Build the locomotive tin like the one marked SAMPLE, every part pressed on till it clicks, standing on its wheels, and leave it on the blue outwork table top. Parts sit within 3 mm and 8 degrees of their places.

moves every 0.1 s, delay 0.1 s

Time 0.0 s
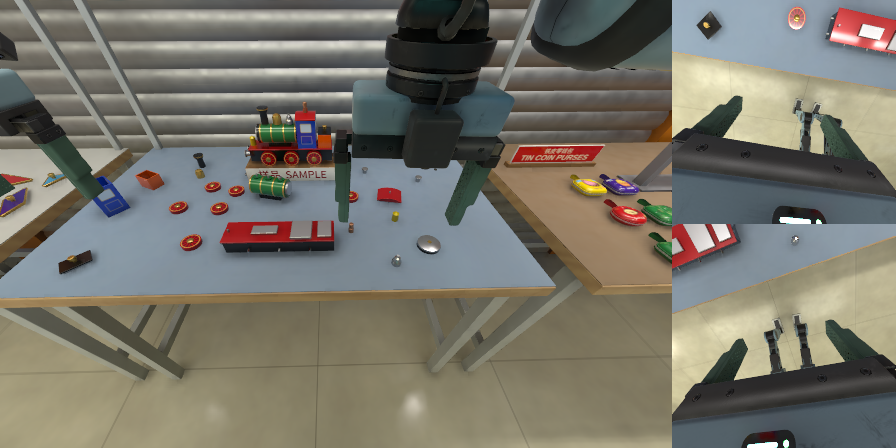C544 R521548301501600500600499496110e594507281 L414547313499600501600501496110e377499245

hold
R507502502
R518504505500502500500
R531507509500503500500
R542510512500504500500
R550512514500505500500e536514486
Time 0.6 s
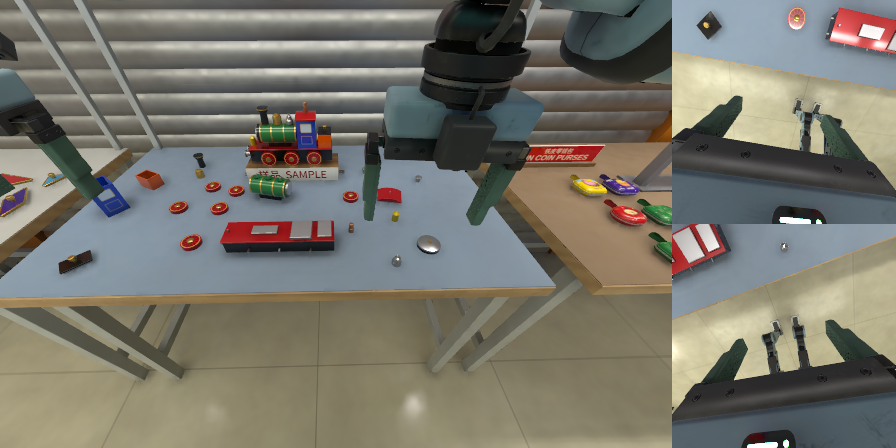C544 R530550303501600500600499493110e601509279 L414547313499600501600501496110e377499245

R553512515500505500500e538514482
R553512515500504500500e535515481
R553513514500505500500e532517481
R553513515500505499500e528515481
R553512515500505499500e525514481
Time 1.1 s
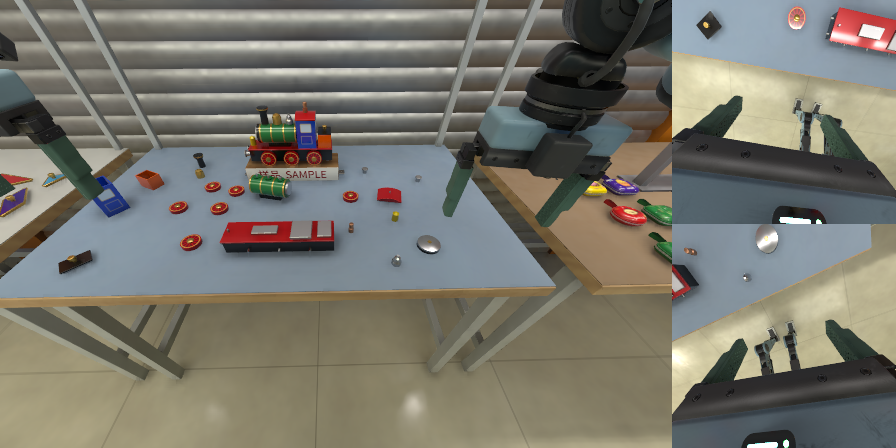C544 R559557312500600500599500484110e620518270 L414547313499600501600501496110e377499245

R553512515500505500500e523515481
R553512515500505500500e520514482
R553512515500505499500e516511484
R553513515501505499500
R553512515501505500500
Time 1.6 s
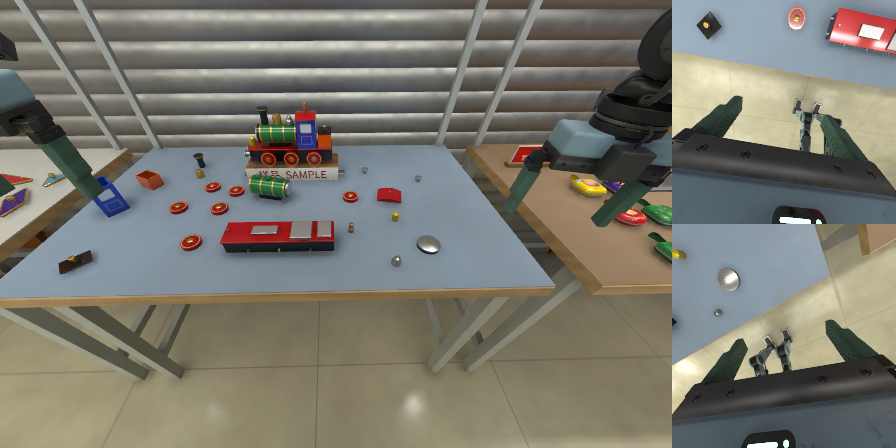C544 R588564320500600499597500475110e632525260 L414547313499600501600501496110e377499245

R553512515500505500500
R551512514500504499500
R549512514500504499500
R540509512500504499500e501501498
R529506509501503500500
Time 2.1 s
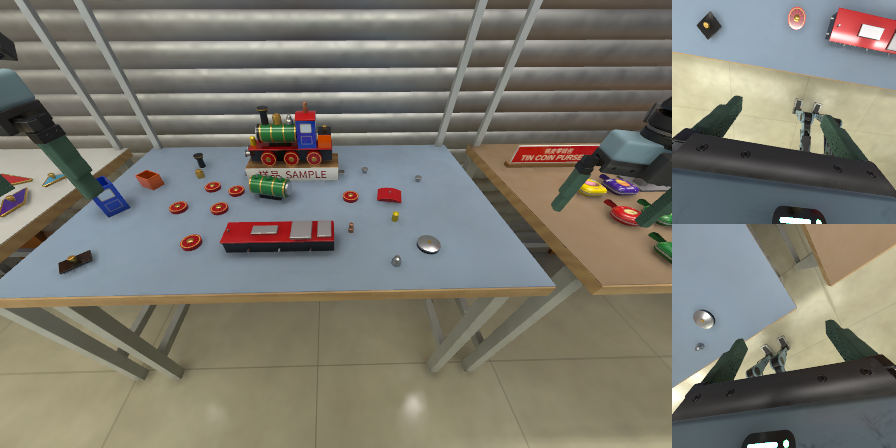C544 R616570329500600499594500467110e636531256 L414547313499600501600501496110e377499245

R517503505
R507502502
R501500501500500499500
hold
hold
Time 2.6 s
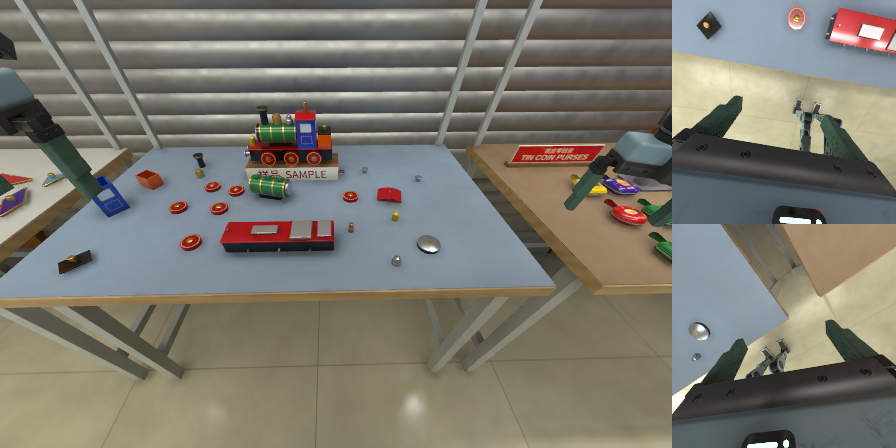C544 R622571331500600500594500465110e637531255 L414547313499600501600501496110e377499245

hold
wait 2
L498499500501500499500
L497498499501499499500
L495498498501499498500
L494497498502499497500e495502491
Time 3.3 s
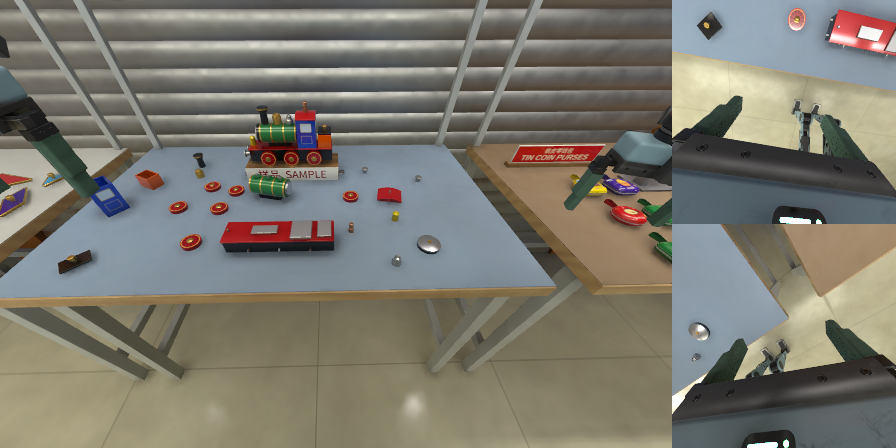C544 R622571331500600500594500465110e636531255 L413546313500600502600500497110e376500244

L492497498503498497500e494502489
L492496498504498496500e493504488
L491496498504498496500e491506487
L490496497504497495500e490508486
L490496497505497494500e490510484
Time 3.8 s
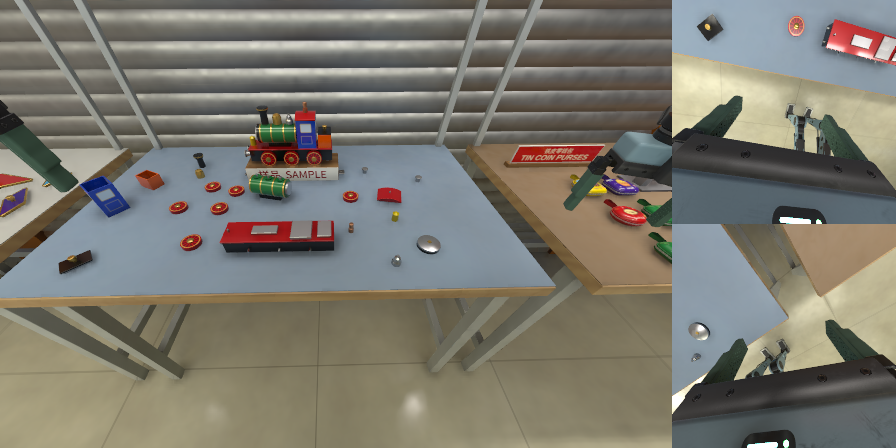C544 R622571331500600500594500465110e636531256 L408545312507599508600493500110e373502239

L490496497505498493500e489513484
L490496497506498492500e488515484
L491496497506498492500e488516483
L492498497507499491500e489518484
L494498498507499491500e489520485
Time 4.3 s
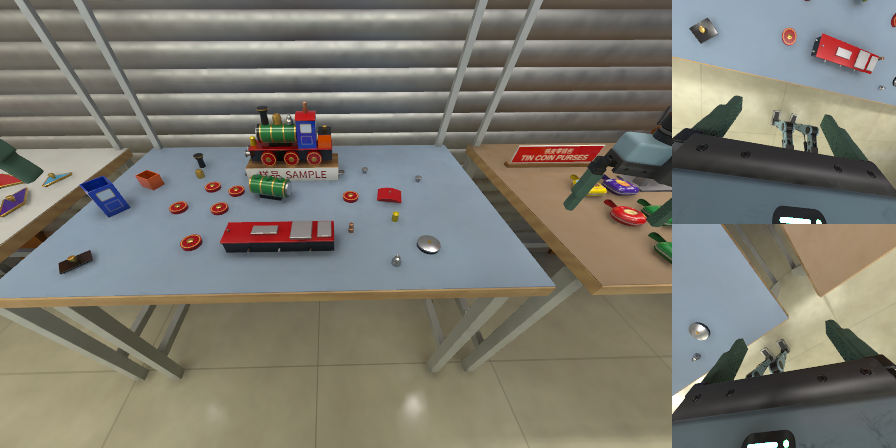C544 R622571331500600500594500465110e637531255 L403542310520596518598480503110e366510230

L496498499507500490500e489524488
L498498500508501489500e489527490
L500499502508501489500e490528492
L504498503508502489500e492527496
L508498504508503488500e493530499
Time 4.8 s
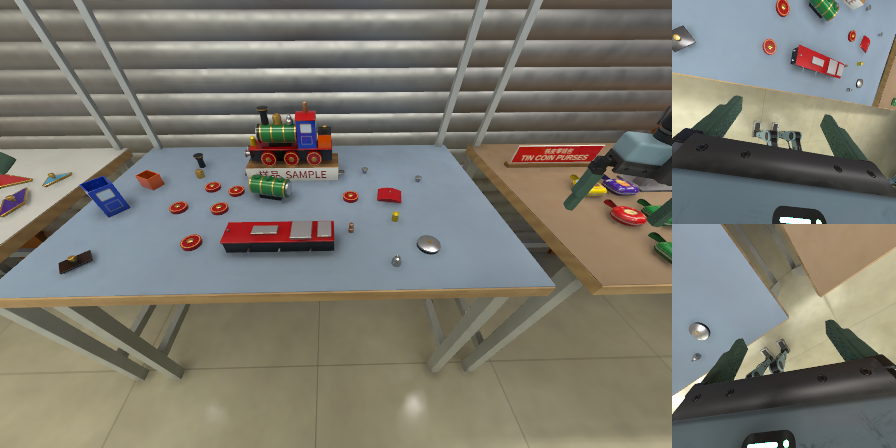C544 R622571331500600500594500465110e637531256 L401541310540586533591459497110e361523224

L512496505509504488500e494532502
L515495506510505488500e496530506
L519494508510507488500e497530511
L523493509509508489500e500530515
R500500500 L526493509508508490500e501528520
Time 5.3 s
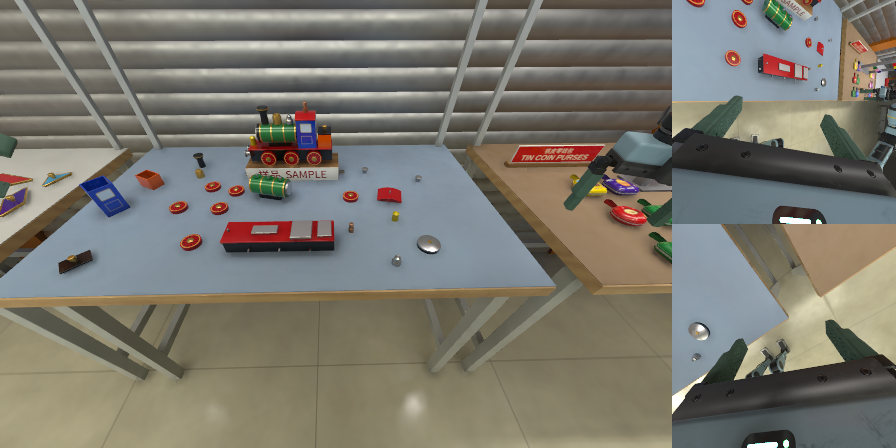C544 R622571331500600500594500465110e637531256 L409539313561567541578441479110e358539226

L527494510507509491500e503524522
L530498512506510493500e506521528
L532503513505511495500e509521532
L533509514503511498500e511517533
L533516515500511501500e512511532
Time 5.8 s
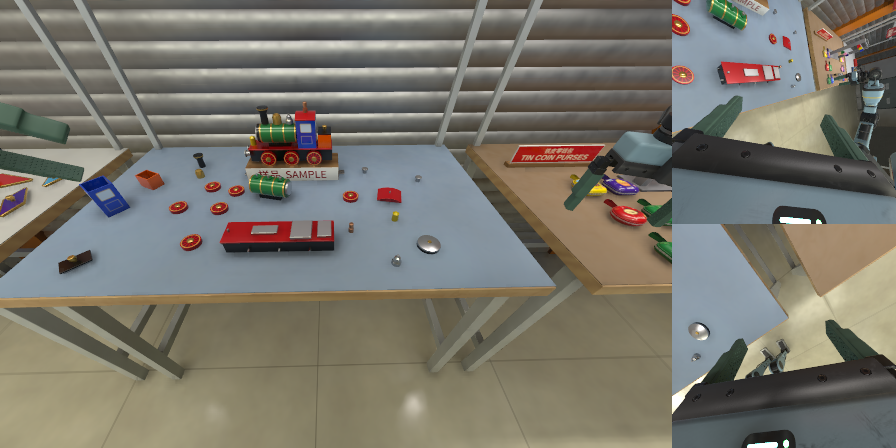C544 R622571331500600500594500465110e637531255 L425538320577554535564435459110e361553240

L533521514499512504500e514505534
L532524513498511507500e515502533
L531525511498511509500e515499530
L530525509498511510500e516496529
L528524508498511511500e517494528
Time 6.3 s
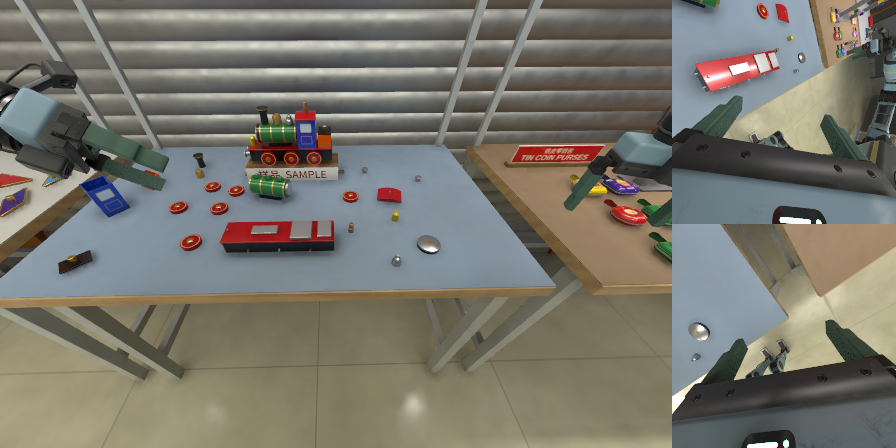C544 R622571330500600500594500465110e637531255 L442551327576563516561441447110e368555258

L527522507499510512500e518491527
L525521506500510513500e518488525
L523520505500510514500e519486524
L520519503500509514500e519485522
L516517503501509515500e519483520
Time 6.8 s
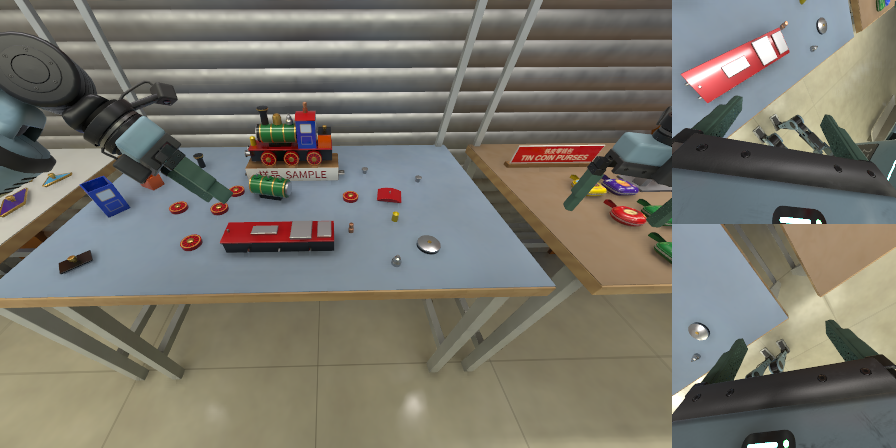C544 R622571331500600500594500465110e637531255 L456563330560580502562454436110e379550273

L512515503501508515500e519482518
L510513504502507515500e518482516
L507512504502507515500e518480514
L504510504502506514500e517482512
L502506505502505513500e515481510
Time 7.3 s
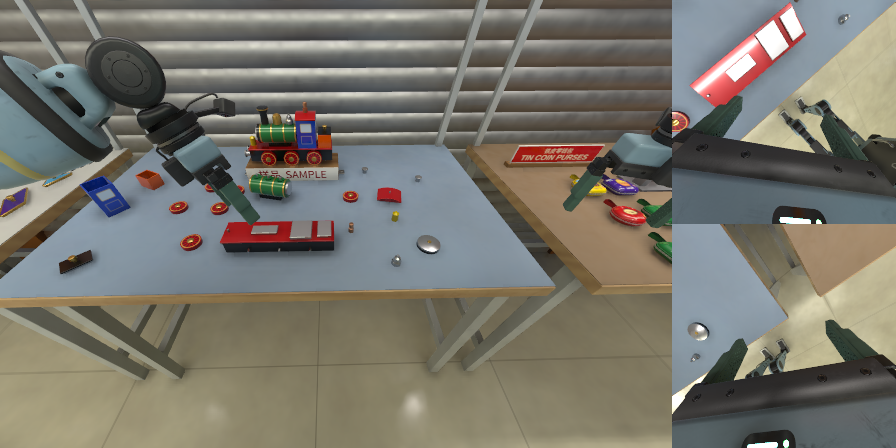C544 R622572331500600500594500465110e636532256 L462571333535593496562474426110e389541283

L500508504502504513500e514485508
L498504505502504512500e513484506
L497502505502504511500e511484504
L497503504502503510500e512487505
L497501504502502509500e510487503
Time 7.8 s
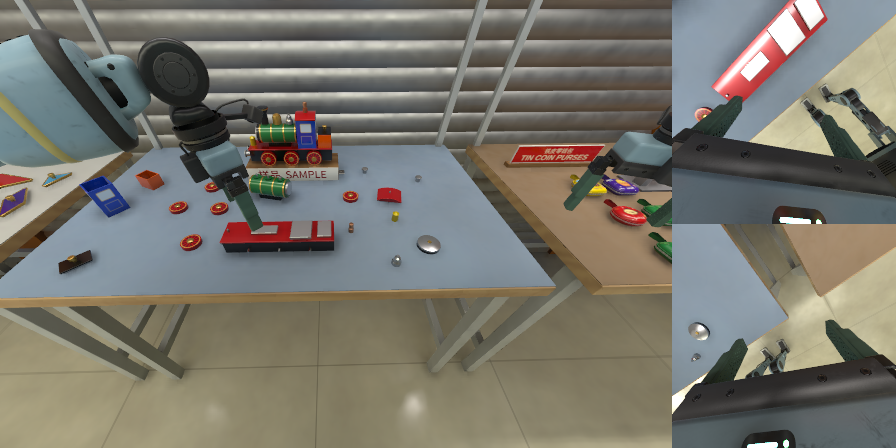C544 R622571331500600500594500465110e637531255 L462573335513599498560490421110e396531287

L496501503502501508500e507491502
L496500503501501506500e507491502
L497500502501501505500
L498499502501501503500
L499500501500501502500
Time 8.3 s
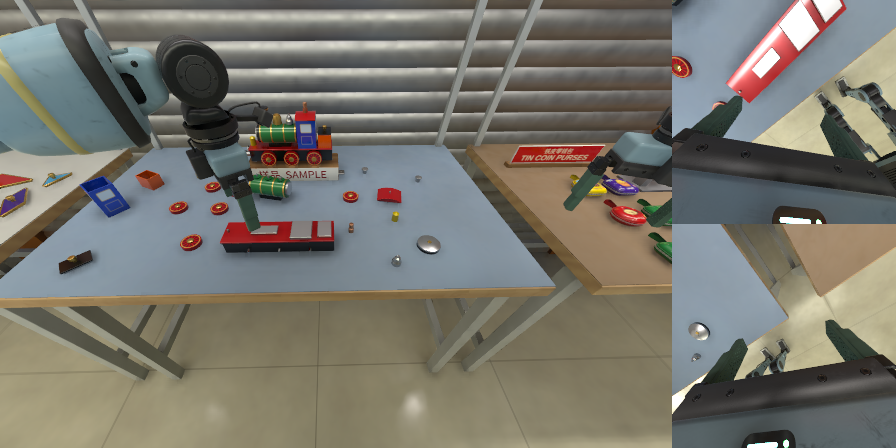C544 R622571331500600500594500465110e637531255 L460573336501600500559500419110e401526288

hold
hold
L509504504500504500476
L519509510500510500500
L531516515500516500500
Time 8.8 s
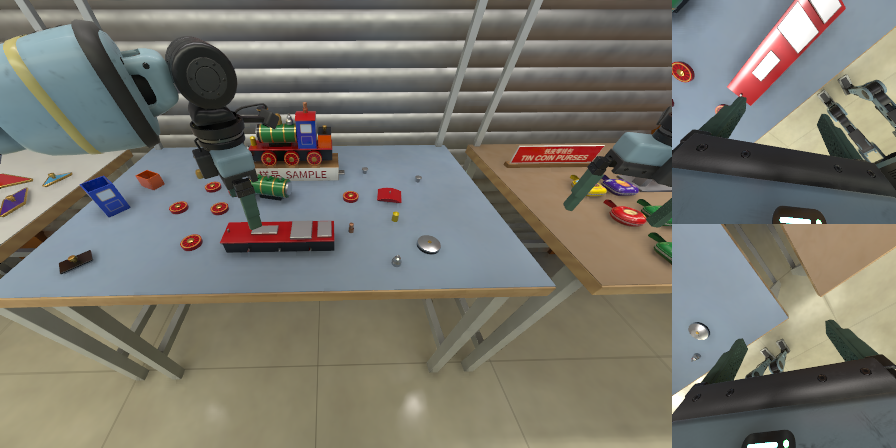C544 R622571331500600500594500465110e637531256 L462574338500600500555500416093e403526289

L538520519500520500500e536507516
L542523520500522500500
L542523521500522499500
L540526519500522499500
L533526517501520500500
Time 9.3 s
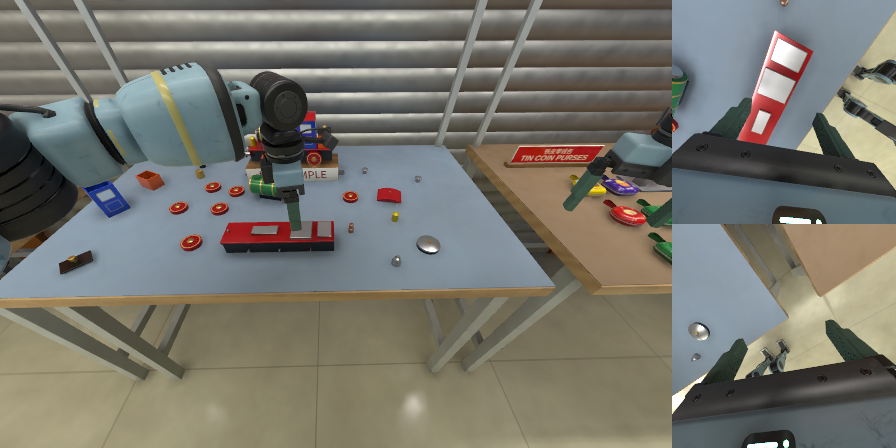C544 R622572331500600500594500465110e637531255 L483586349500600499519499402086e423532298

L520525510501513500500
L508521504501506500500
L501512501
hold
L499500500
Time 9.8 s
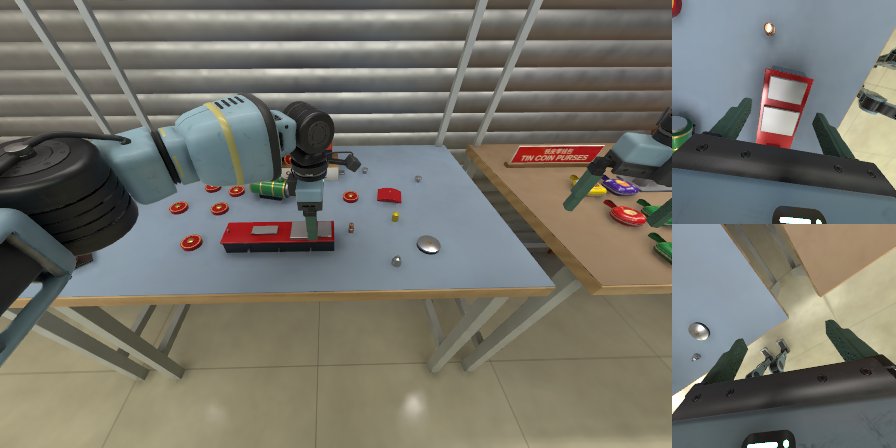C544 R622572331500600500594500465110e637531255 L491597352500600500503500400086e435539300

hold
L500500500
hold
hold
L498512500e498504500
L497525501500499500500e498509500
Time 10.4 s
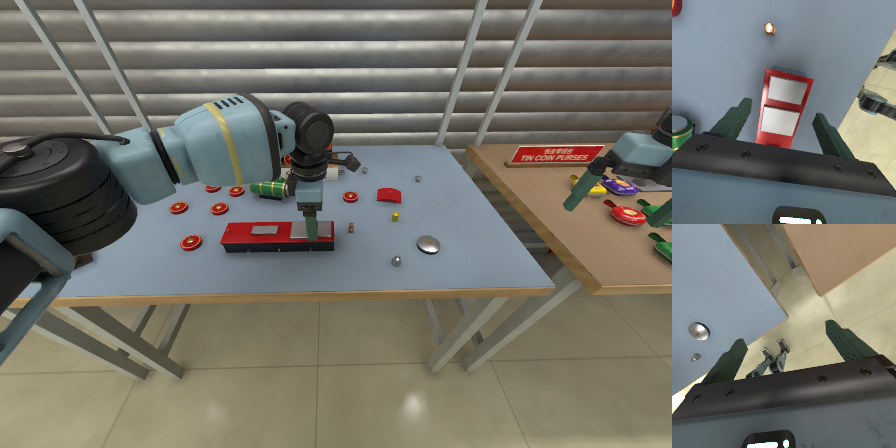C544 R622572331500600500594500465110e637531255 L490597352500600500503500400086e434540300

L497530501
L499525500
L500515499
L500505500
hold
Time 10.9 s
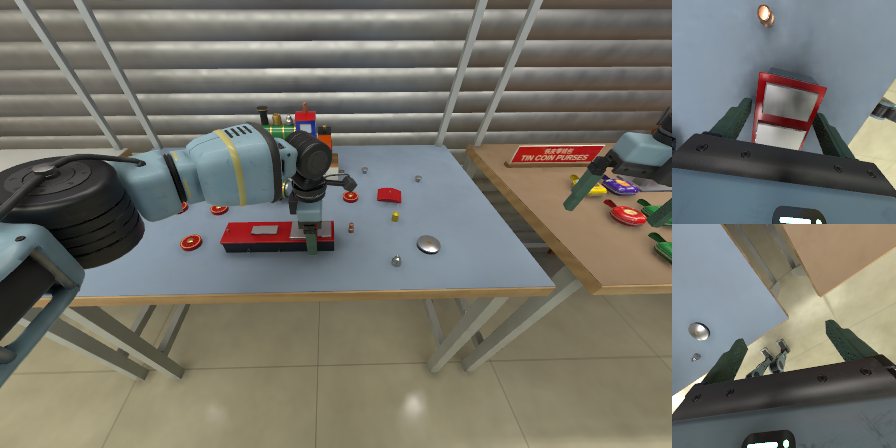C544 R622571331500600500594500465110e637531255 L490609352500600500504500400086e434545301

hold
L500499500500500500460
L500499500500500500460
L500500500500500500460
L500500500500500500460
L500500500500500500490
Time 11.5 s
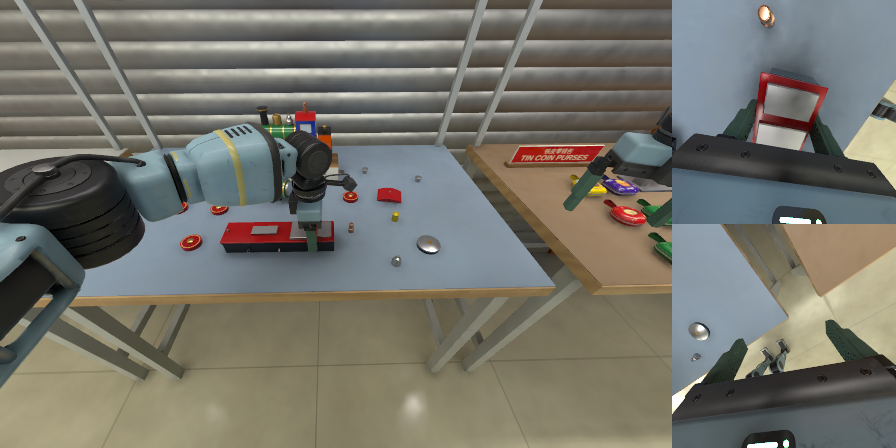C544 R622571331500600500594500465110e637531255 L490609352500600500504500400067e434545301

L500500500500500500490
L500500500500500500490
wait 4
L500493500500497499500
L500485500500492498500
L499483498499483497500
L499485496499476496500e490491499
L497486494498473495500e485491498
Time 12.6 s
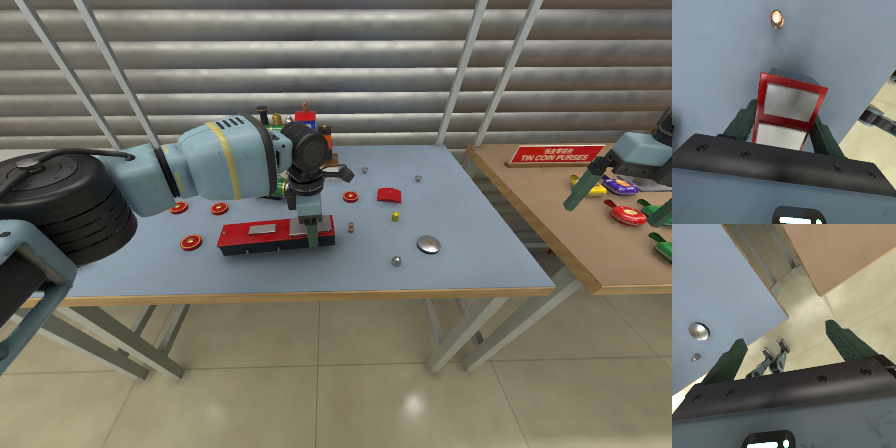C544 R622571331500600500594500465110e637531255 L489604352503600500517499402067e432543300

L495486493497471495500e481493496
L494488491497470495500e480494496
L494489490496471495500
L494490490495471494500
L494491490495471494500
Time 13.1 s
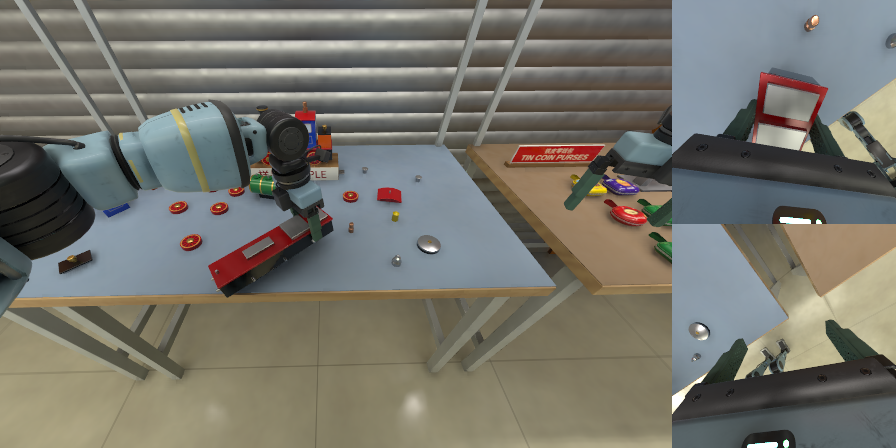C544 R622571330500600500594500465110e637531255 L487597348514599500566491425067e422539298

L493491489494471495500
L493491489493471495500e481494493
L493492489492472495500
L492492489492472495500
L492493489491472495500
